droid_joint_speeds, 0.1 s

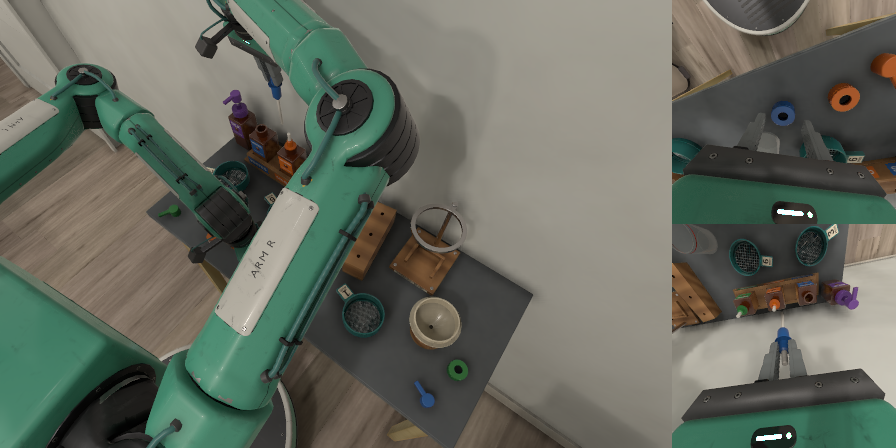R joints 116 6 -106 72 -73 83 -110, 673 33 1101, 20 -4 -98, 13 99 -1, 13. L joints 82 13 -101 116 68 -78 68, 422 -58 827, 13 -11 -99, 61 79 0, 54. Torso joints 590. Base. Camera 175 -392 1617, 44 25 -86, 49 -87 0

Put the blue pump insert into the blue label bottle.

[-0.16, -0.44, -0.02, -0.44, -0.03, -0.05, 0.02, 0.91, 0.00, -0.01, 0.00, -0.01, 0.00, 0.00, 0.00, 0.51, -0.001, 0.000, 0.000, 0.00]
